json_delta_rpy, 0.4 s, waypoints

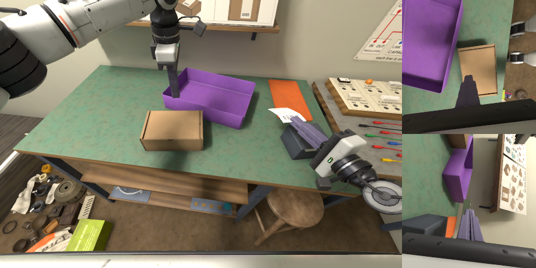R 487 -300 148, 95 29 -14, 14 1 99, 0. L 580 84 185, 0 0 -100, -100 -2 0, 0. Base. Head 0 52. Camera 145 0 515, 62 0 -78, 0 -100 0

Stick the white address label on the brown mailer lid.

{"right": {"position": {"x": 42.8, "y": 134.2, "z": 3.0}, "rotation": {"roll": 0.1, "pitch": -0.1, "yaw": -1.4}, "grip": 0.04}, "left": {"position": {"x": 0.0, "y": 0.1, "z": -0.1}}, "base": {"forward": 0.2, "left": 0.2, "turn_left": 0.0}}
